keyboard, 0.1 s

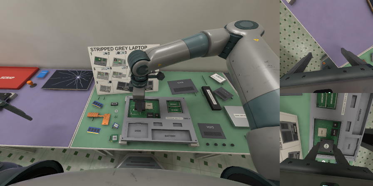R 2 466 291, 2 100 -1, -7 -1 -100, 57. L -543 433 139, 0 100 0, 52 0 85, 128. Base. Camera 557, 0 78 62, 100 0 0

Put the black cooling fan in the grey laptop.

R> a2 f6 x12
